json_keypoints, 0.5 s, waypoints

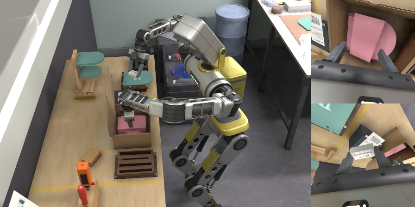R 325 -330 173, 39 27 -88, -56 83 0, 54. L 432 -49 111, -11 -38 -92, 26 88 -40, 83. Base. Camera 698 1245 1277, -23 -74 -64, -94 33 -4
{"right": {"points": [278.4, -362.1, 278.5, 346.2, -360.9, 172.7, 304.3, -299.6, 172.6]}, "left": {"points": [445.7, -3.0, 220.9, 445.6, -3.2, 90.3, 418.7, -93.9, 131.1]}, "base": [0.0, 0.0, 0.000]}

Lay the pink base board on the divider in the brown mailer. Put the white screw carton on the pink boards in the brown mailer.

{"right": {"points": [278.4, -362.2, 278.5, 345.8, -360.5, 172.7, 304.6, -300.2, 172.6]}, "left": {"points": [430.1, -18.9, 252.2, 443.5, 24.8, 129.9, 414.3, -73.8, 134.8]}}
